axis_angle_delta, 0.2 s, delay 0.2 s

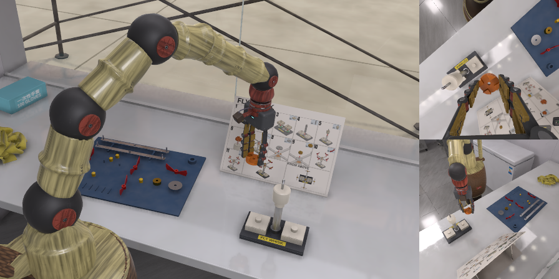R 602 -315 257, 1 0 -100, 52 85 0, 49. Base. Camera -560 -587 1094, 78 29 -55, 37 -93 4

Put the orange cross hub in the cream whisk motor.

position: -4.3 -8.8 2.4; rotation: -0.05 -0.02 1.00 3.3; gripper: 4.2
base: 0.0 0.0 0.0
